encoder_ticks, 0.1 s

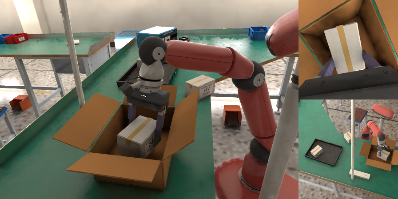R joints -68 16 10 58 2 93 -40, 170 499 102, -4 23 -97, 88 46 8, 79. Torso joints 188. Camera -290 742 475, 76 -44 -47, -53 -84 -7
1270,2227,2161,2712,2073,3108,1590,79,188

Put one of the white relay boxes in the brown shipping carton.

1270,2261,2182,2685,2079,3142,1514,62,188
